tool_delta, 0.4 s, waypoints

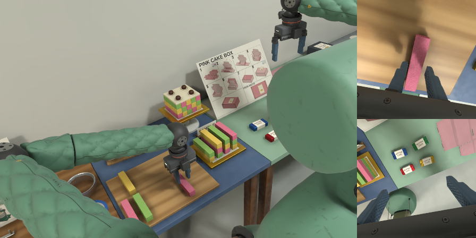R 374 499 1075, -1 100 0, 93 1 36, 110. L -85 805 754, 0 100 0, 85 0 53, 34. Camera 1642, -7 58 81, 99 12 0

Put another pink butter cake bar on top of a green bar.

R500499500 L499499526500500500500
